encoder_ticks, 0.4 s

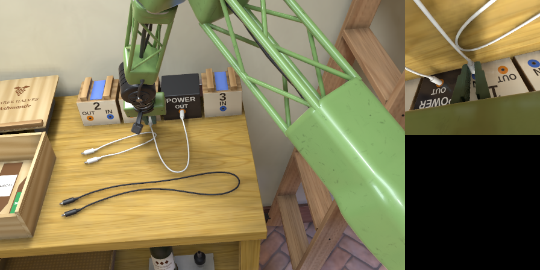R joints 3 55 97 118 -16 -84, 986 -108 878, 32 -26 -91, 64 77 0, 11. Torso joints 750. Base. Camera 141 390 1697, 57 -47 -68, -67 -74 -5
2082,2679,3149,3387,1864,1088,11,750,0,0,2048

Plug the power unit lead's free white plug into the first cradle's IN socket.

2084,2680,3145,3394,1864,1078,0,750,0,0,2048
